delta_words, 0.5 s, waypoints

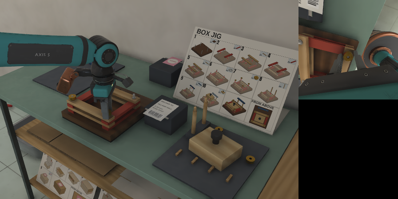R -148 634 912, 0 100 0, -14 0 -99, 34. Base. Camera 730, 0 54 84, 100 1 0

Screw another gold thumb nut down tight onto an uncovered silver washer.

R right 0 ccw 12 B500500500
